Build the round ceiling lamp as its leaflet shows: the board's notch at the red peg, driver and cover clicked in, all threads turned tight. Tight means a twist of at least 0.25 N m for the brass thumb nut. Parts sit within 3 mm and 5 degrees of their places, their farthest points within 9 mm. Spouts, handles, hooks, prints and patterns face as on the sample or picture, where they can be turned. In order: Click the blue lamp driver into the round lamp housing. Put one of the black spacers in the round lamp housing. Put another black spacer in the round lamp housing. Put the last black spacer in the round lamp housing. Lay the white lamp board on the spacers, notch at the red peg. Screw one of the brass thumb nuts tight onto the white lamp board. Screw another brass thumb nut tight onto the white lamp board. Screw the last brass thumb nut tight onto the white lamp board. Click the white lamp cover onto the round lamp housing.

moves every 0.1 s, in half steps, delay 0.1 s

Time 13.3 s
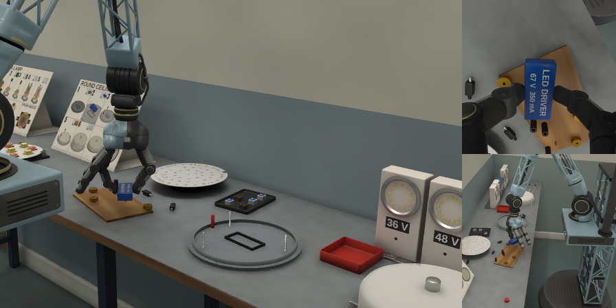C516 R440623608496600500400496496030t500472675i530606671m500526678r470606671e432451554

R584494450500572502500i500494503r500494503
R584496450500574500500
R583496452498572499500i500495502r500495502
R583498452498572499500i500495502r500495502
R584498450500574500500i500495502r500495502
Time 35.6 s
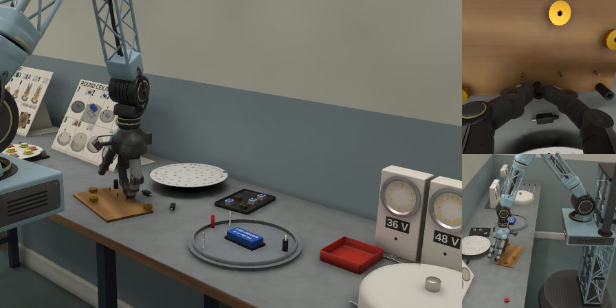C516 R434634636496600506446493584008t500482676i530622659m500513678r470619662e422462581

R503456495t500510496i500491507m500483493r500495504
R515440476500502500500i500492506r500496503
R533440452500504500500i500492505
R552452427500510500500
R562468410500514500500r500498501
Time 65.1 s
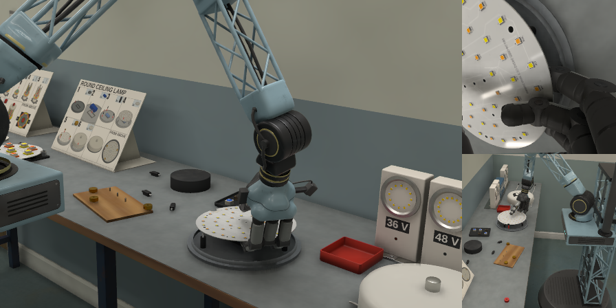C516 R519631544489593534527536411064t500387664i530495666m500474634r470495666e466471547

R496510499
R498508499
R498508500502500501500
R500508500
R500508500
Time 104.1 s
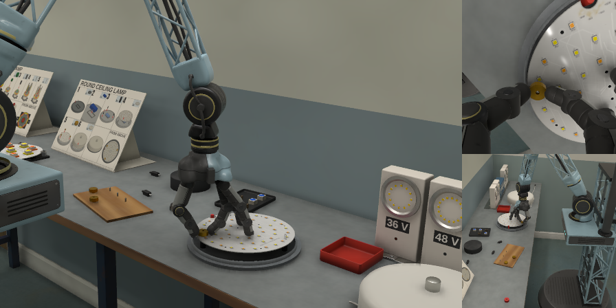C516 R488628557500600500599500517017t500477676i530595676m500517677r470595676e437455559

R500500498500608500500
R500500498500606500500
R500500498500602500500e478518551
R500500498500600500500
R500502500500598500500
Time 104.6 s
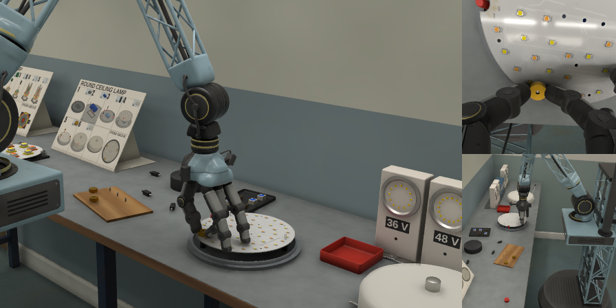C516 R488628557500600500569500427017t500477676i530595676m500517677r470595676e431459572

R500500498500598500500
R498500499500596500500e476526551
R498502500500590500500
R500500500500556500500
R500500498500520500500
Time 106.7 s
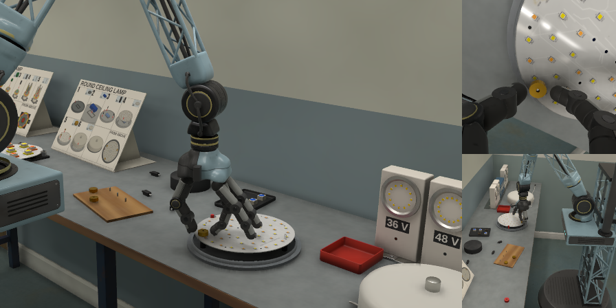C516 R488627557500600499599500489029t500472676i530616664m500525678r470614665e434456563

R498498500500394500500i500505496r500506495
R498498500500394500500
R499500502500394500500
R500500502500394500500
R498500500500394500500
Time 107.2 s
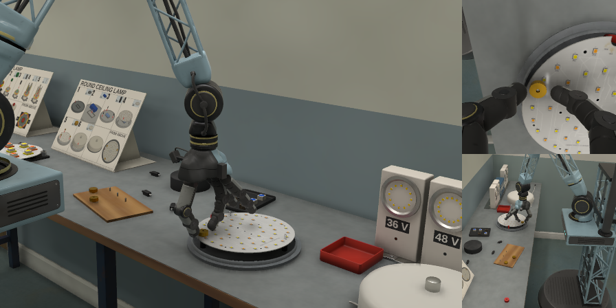C516 R488627558500600500563500578030t500472676i530624657m500525678r470624657e438453551

R498500499500394502500e516496463
R498500500500394500500
R498500500500394500500
R498498499500394500500
R500500498500394500500
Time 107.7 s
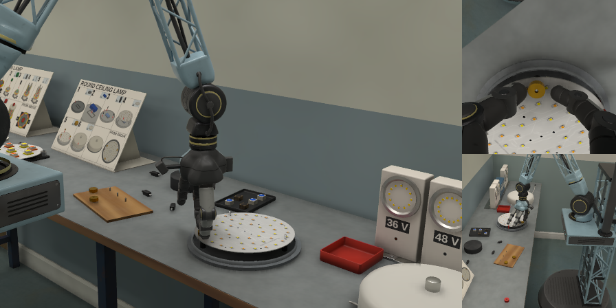C516 R487627558500600500468500595030t500472676i530624657m500525678r470624657e443452541

R500500500500394500500
R500500500500394500500
R500500498500420500500
R500500498500464500500
hold
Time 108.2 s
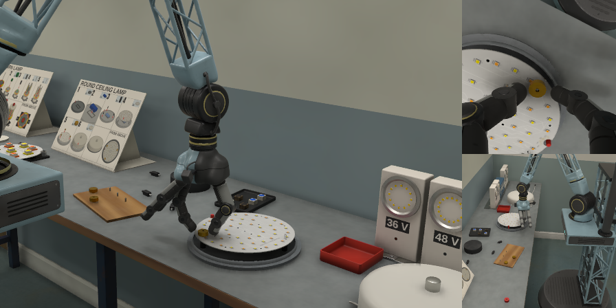C516 R487627558500600500405500531030t500472676i530624657m500525678r470624657e447453530

hold
Rt500501500
R500506502t500504500m500496500
R500510502t500505500m500495500
R500508502t500505500m500495500
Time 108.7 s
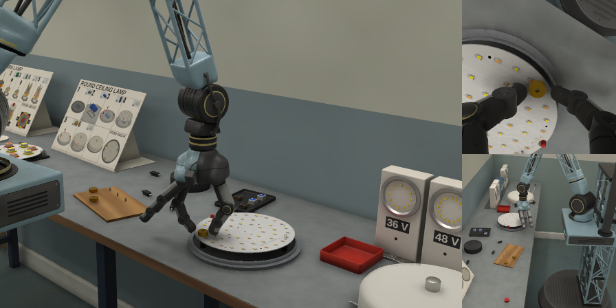C516 R487627558500600500404500528028t500473676i530624657m500525678r470624657e448453530

Rt500501500m500495500
Rt500501500m500499500
Rt500504498i500498501m500495498r500499501
Rt500508497i500494505m500490496r500493506
R500502500500508500500t500512496i500493506m500484494
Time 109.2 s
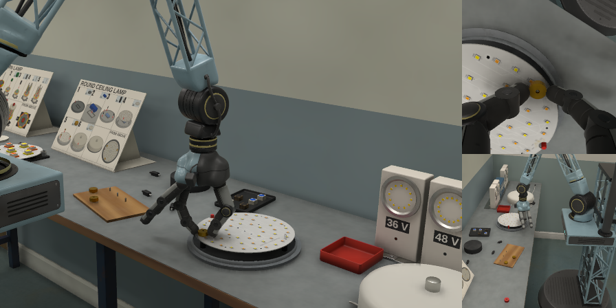C516 R488628558500600500404500528019t500476676i530623658m500519678r470624658e448453531

R500500500500548500500i500492506m500485494r500492506
R500500500500590500500t500512496i500492506m500485494r500492506
R500500502500612500500i500492506r500492506e483498546
R500500500500616502500i500492505r500492505
R498500500500616502500i500492505m500485494r500492505
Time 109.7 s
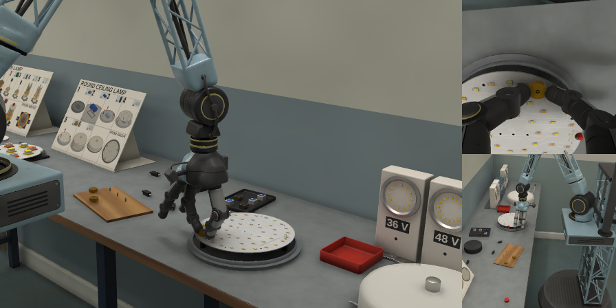C516 R488628558500600500442500581017t500477675i530611668m500518677r470611667e446453537

R498500500500616500500i500492505r500492505e479502549
R499500502500616500500i500492505r500492505
R499500502500614500500i500492504r500492504
R500500500500614500500
R498500500500616500500e480508550
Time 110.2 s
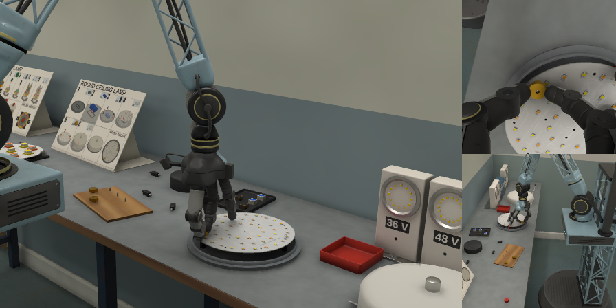C516 R489628558500600500553500585017t500477676i530598675m500517677r470598675e440454551

R499500502500616500500i500497501r500497501
R500500502500616500500
R500500500502614500500
R500502502502606500500e479514547
R500500502500568500500
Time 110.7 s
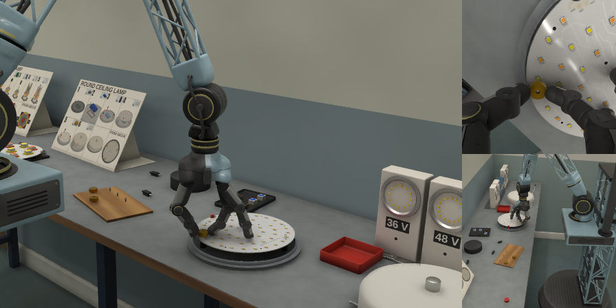C516 R488628557500600500600500505017t500477676i530595676m500517677r470595676e436456560

R501500504500526500500
hold
hold
Rt500509497m500488496
Rt500503499m500495499
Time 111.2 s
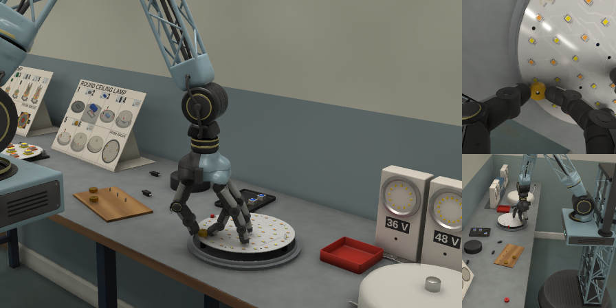C516 R488628557500600500599500485017t500477675i530595676m500518677r470595676e434457565

Rt500499500m500501500
hold
R500502500t500499500
Rm500501500
Rt500498500m500503500
Rt500496500m500504500
Rm500503500
Rt500498500i500507497m500503500r500507497
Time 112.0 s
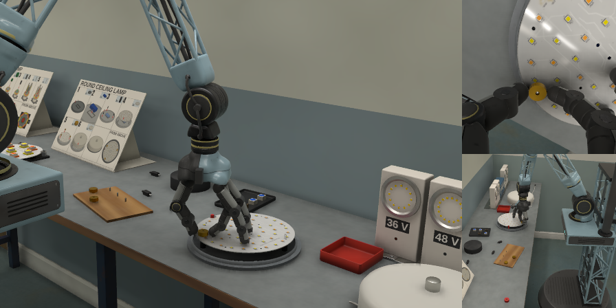C516 R488629558500600500599500485024t500474676i530595676m500521677r470595676e434457565

Rt500500499i500518490r500518490
Rt500501500i500520488m500502500r500520488
Ri500518488r500518488
Ri500513490r500513491
Ri500509493r500509493
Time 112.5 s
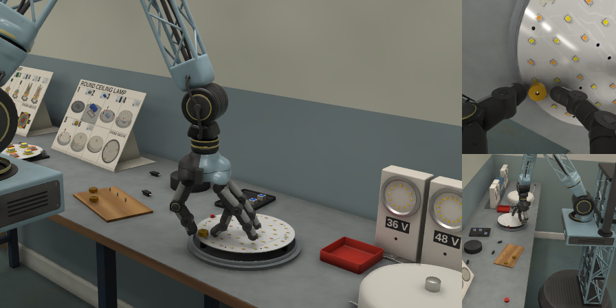C516 R489629557500600500599500485029t500473676i530615665m500525677r470615664e434457565

Rt500501500i500506495r500505495
Rt500504500m500496500
R500498498t500505500
hold
Rt500499500m500496500r500501500
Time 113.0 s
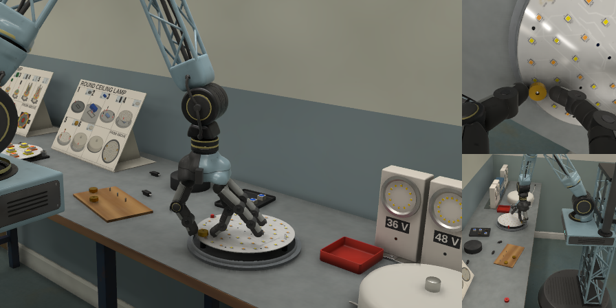C516 R488628557500600500599500485024t500475676i530624657m500522678r470624657e434457565

Rt500499500
Rm500496501
Rm500496501
Rt500505499m500495498
Rt500516494i500495505m500478489r500496503
R500500500500502500500t500527488i500493506m500463479r500493506
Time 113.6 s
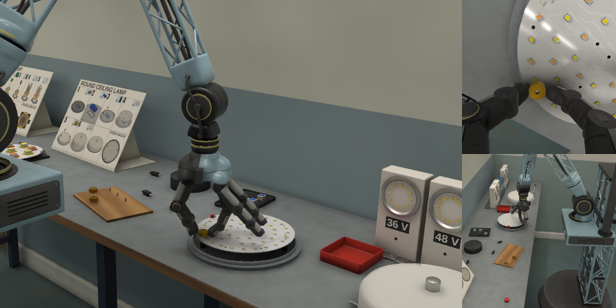C516 R489628557500600500599500485020t500475676i530625657m500518679r470625657e434457565

R500500498500520500500t500530486i500493506m500458475r500493506
R500502498500542500500i500492506r500492506
R500504498500562500500t500529486i500492506r500492506
R500506498500574500500i500492506r500492506
R500506498500582500500i500492505r500492505
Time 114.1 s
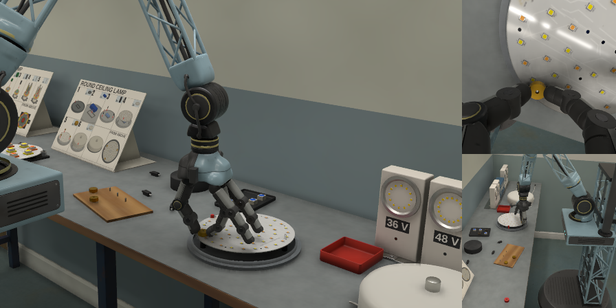C516 R488628557500600500591500459015t500478675i530614666m500516677r470614666e433458568

R500506498500584500500i500492505r500492505
R500506498498580500500
R500506498498574500500i500494503r500494503e487522547
R500506498500564500500
R502508500500554500500i500495502r500495502
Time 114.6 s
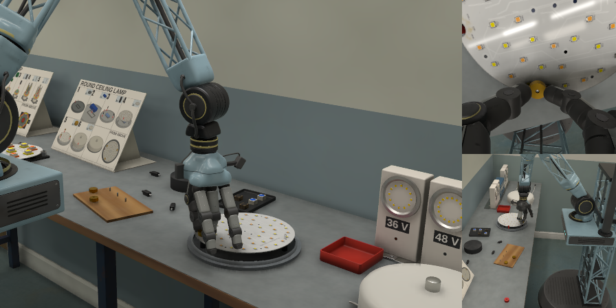C516 R488628557500600500541500409014t500478675i530603672m500515676r470604672e428462578

R500514502500542500500t500520491i500496502m500468482r500495502
R500514502498532500500i500496502m500468481r500496502e496520526
R502514501498524500500e500518523
R502514501498516500500t500520491m500466480r500498501e502514518
R502514501e505512513
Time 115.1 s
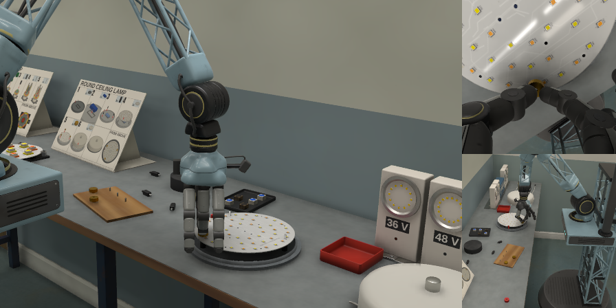C516 R488627556500600500506500400002t500485672i530597676m500510674r470597675e426464583

Re505510511
hold
Rt500521490i500498500m500465479r500499500
hold
hold
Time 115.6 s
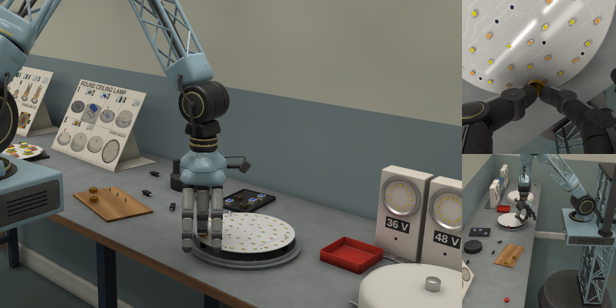C516 R488627556500600500504500400002t500486672i530595676m500510675r470595676e426465583

hold
hold
hold
hold
hold
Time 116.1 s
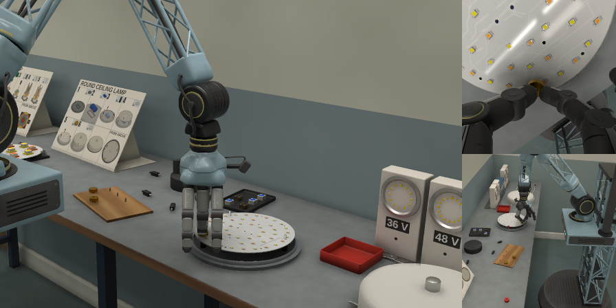C516 R488627556500600500504500400002t500486672i530594676m500510675r470594676e426465583

hold
hold
hold
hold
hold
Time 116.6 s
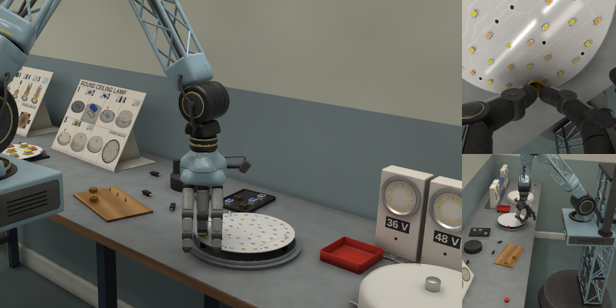C516 R488627556500600500504500400002t500486672i530594676m500510675r470594676e426465583

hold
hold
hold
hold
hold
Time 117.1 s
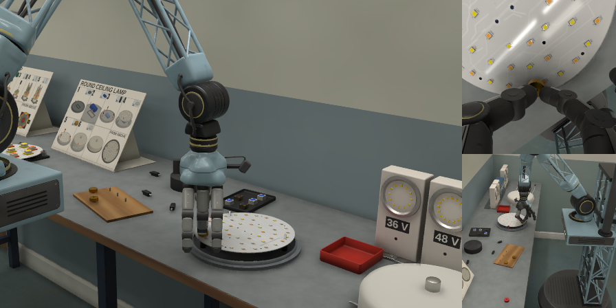C516 R488627556500600500504500400002t500486672i530594676m500510675r470594676e426465583

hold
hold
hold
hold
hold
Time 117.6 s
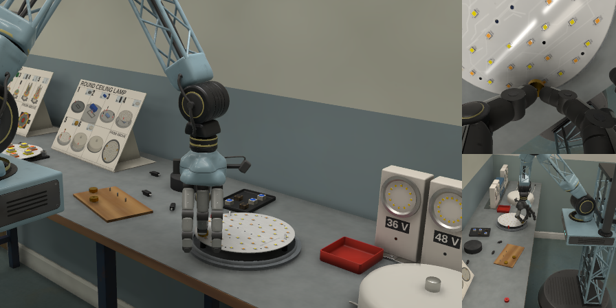C516 R488627556500600500504500400002t500486672i530594676m500510675r470594676e426465583

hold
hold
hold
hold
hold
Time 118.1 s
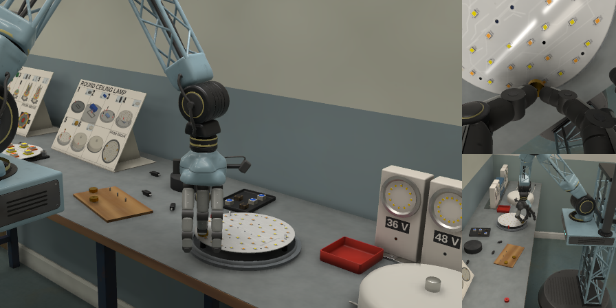C516 R488627556500600500504500400002t500486672i530594676m500510675r470594676e426465583

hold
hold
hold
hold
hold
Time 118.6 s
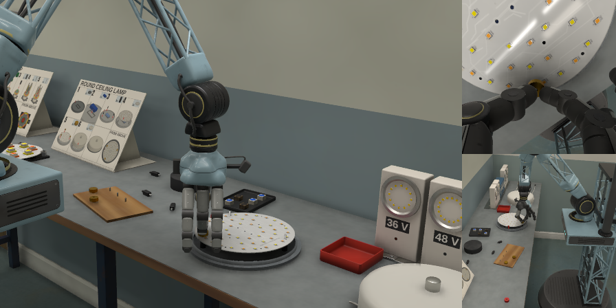C516 R488627556500600500504500400002t500486672i530594676m500510675r470594676e426465583

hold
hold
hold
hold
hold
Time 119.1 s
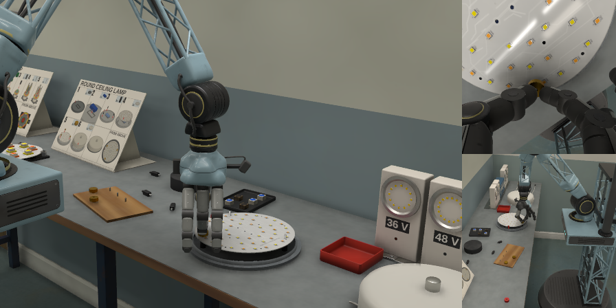C516 R488627556500600500504500400002t500486672i530594676m500510675r470594676e426465583

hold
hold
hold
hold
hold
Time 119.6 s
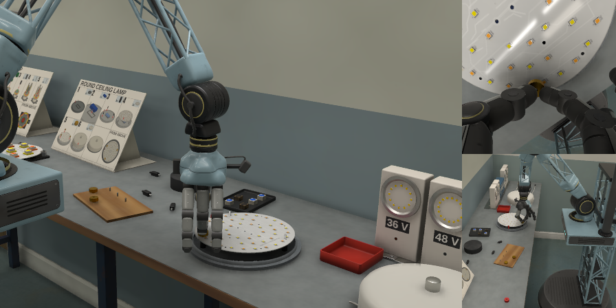C516 R488627556500600500504500400002t500486672i530594676m500510675r470594676e426465583

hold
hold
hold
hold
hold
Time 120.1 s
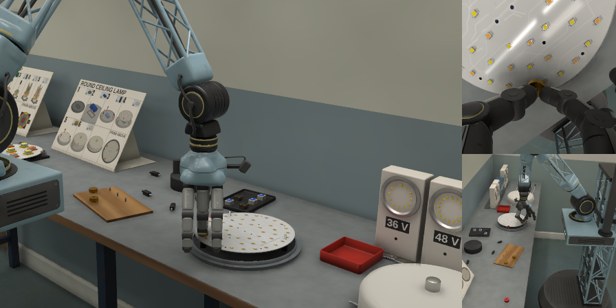C516 R488627556500600500504500400002t500486672i530594676m500510675r470594676e426465583

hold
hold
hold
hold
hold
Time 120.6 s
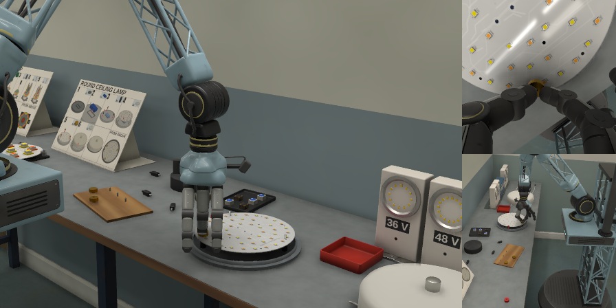C516 R488627556500600500504500400002t500486672i530594676m500510675r470594676e426465583

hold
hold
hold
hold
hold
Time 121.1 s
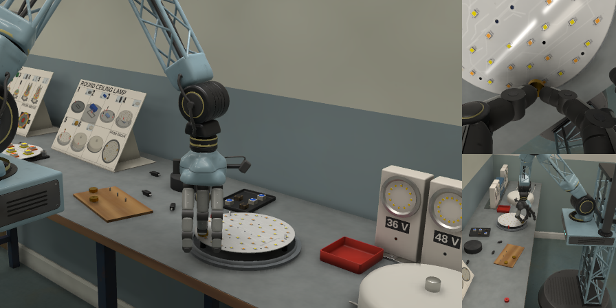C516 R488627556500600500504500400002t500486672i530594676m500510675r470594676e426465583

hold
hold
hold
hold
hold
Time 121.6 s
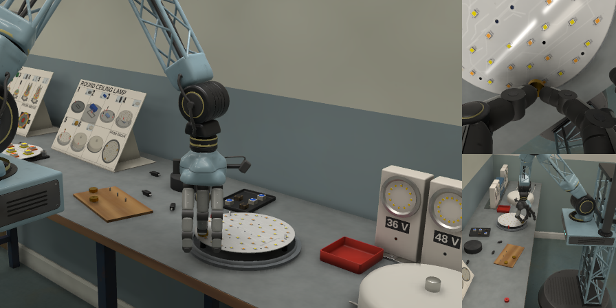C516 R488627556500600500504500400002t500486672i530594676m500510675r470594676e426465583

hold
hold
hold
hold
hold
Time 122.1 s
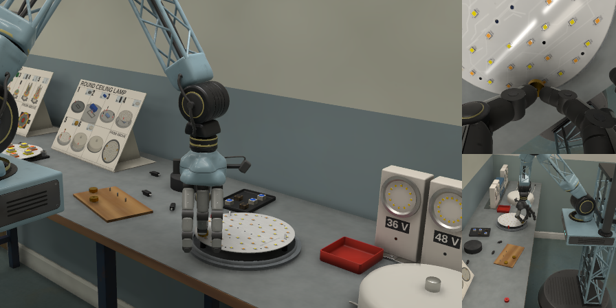C516 R488627556500600500504500400002t500486672i530594676m500510675r470594676e426465583

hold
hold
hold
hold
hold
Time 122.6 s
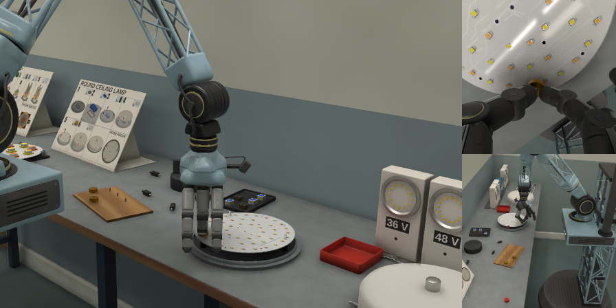C516 R488627556500600500504500400002t500486672i530594676m500510675r470594676e426465583

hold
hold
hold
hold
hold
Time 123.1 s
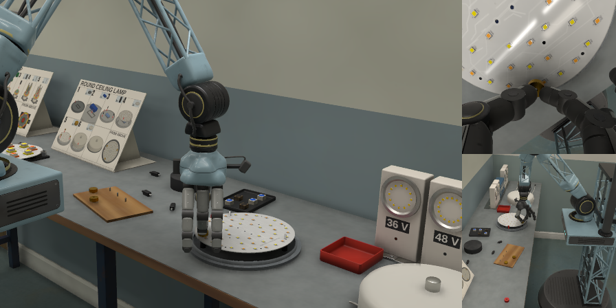C516 R488627556500600500504500400002t500486672i530594676m500510675r470594676e426465583

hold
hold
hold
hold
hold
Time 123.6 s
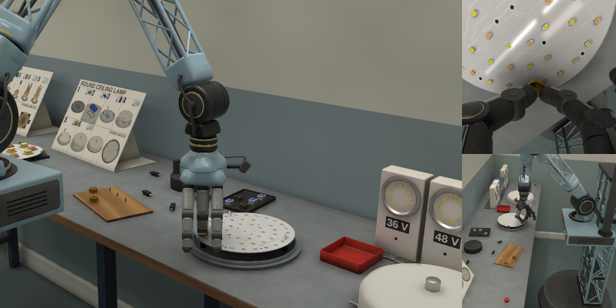C516 R488627556500600500504500400002t500486672i530594676m500510675r470594676e426465583

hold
R502512501t500520490i500501500m500466479
R502508501t500513495i500508497m500476487r500508496
R502506501t500498501i500519489m500498499r500520489
R502504501t500487504i500522487m500514503r500524486
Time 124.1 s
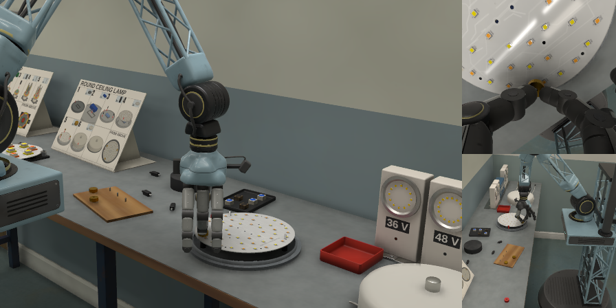C516 R488627556499600500504500400002t500485672i530597675m500510675r470596675e425465583

R502502501500502498500t500485504i500519487m500518504r500520487
R500496502t500482505i500513490m500519504r500512490
R499480504t500482504m500508501
R495462505t500491502m500501500r500504496
R485458514500492500500t500499500
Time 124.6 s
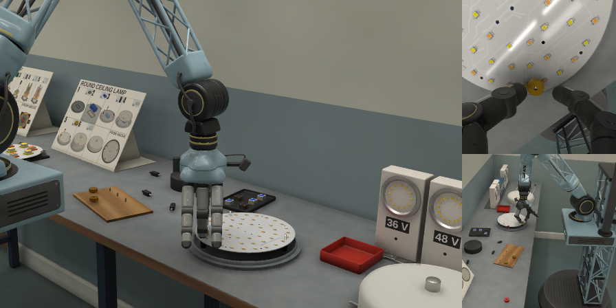C516 R488625557500600500503500400035t500470676i530623658m500528678r470620661e423463583

R471470526500482500500t500504500i500501499r500505496
R460486539500466500500t500504499r500505496
R453496545500448500500
R450500546498432500500r500501499
R450500546500420500500r500501499e473478476
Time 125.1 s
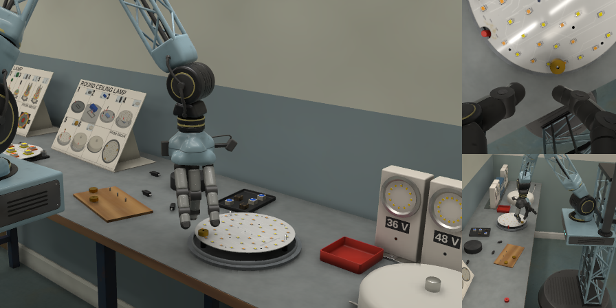C516 R479618565501600500533500406033t500471676i530625657m500527678r470624658e410455577

R450500546500416502500e479478472
R450500546500416502500e484480471
R452500545500416500500
R450500546500416500500
R448500546500416500500
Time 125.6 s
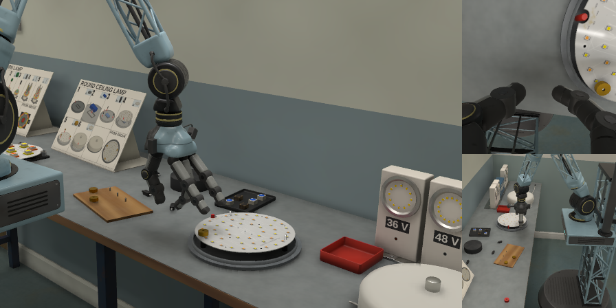C516 R466619577500600500587500450033t500471676i530625657m500527678r470623658e406450571

R450500546500416502500
R450500546500416502500
R450500546500416502500
R450500546502416500500
R450500546502416500500
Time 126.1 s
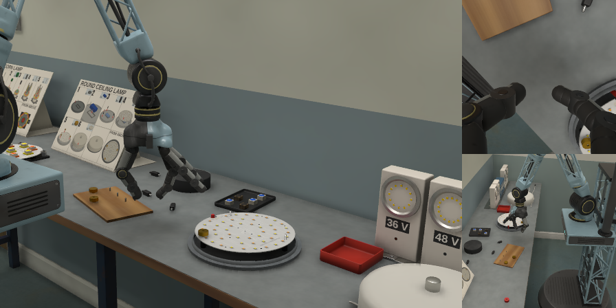C516 R453619589500600499596500528033t500471676i530625657m500527678r470623658e403447566

R452502545500416502500
R453504545500416502500
R455506542500416500500e497502505
R453506543500416500500e496502507
R453508543500416502500e502504508
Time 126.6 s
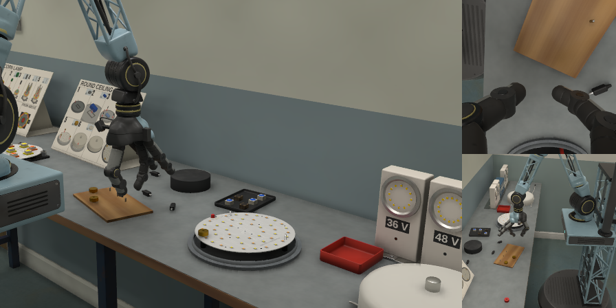C516 R440619601501600500547500588033t500471676i530625657m500527678r470623658e401447565

R456510540500416502500e508506508
R458512537500416500500e511506512
R458512537500416500500e512508514
R460514537500416502500e514510515
R462514538502416501500
